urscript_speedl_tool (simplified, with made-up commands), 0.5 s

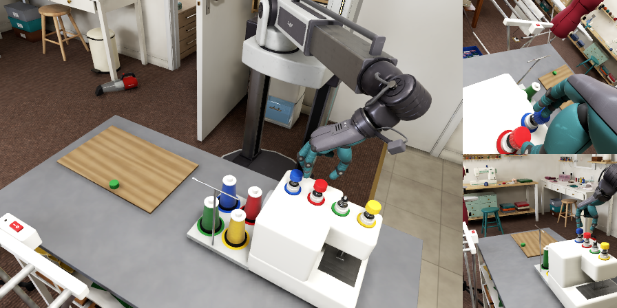R 231 493 524, 1 100 0, -99 1 15, 44, tips 15 18 122, 24 77 123, 7 77 123, -9 31 78, -18 33 70. Base. Camera 798, 4 65 76, 100 -6 0

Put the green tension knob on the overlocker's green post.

speedl(in_tool([-0.012, 0.032, -0.008, -0.01, 0.00, -0.70]), a=5)
rq_move(133)
set_thumb([0.000, 0.000, 0.000])
set_index([0.000, 0.000, 0.000])
set_middle([0.000, 0.000, 0.000])
set_ring([0.000, 0.000, 0.000])
set_little([0.000, 0.000, 0.000])
set_base([0.000, 0.000, 0.000])
